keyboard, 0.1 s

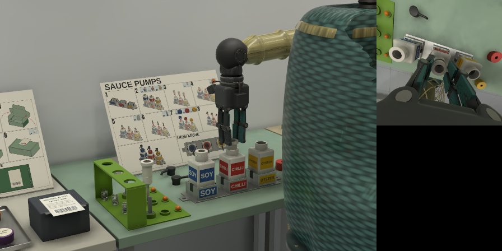R 117 503 1668, 1 100 0, 87 -1 50, 33. Camera 660, 0 27 96, 100 1 0

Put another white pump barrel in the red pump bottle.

> f5 i1 x3
